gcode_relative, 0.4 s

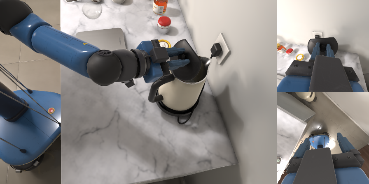R 683 -216 1144, 0 0 -100, 0 -100 0, 94. L 783 403 1206, 49 81 -32, 79 -57 -24, 23. Camera 861 63 1645, -23 38 -90, 82 57 3

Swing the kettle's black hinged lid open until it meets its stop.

T2 G91 G1 X-9.1 Y-16.3 Z-0.3 A5.1 B-2.5 C1.7 S19.8
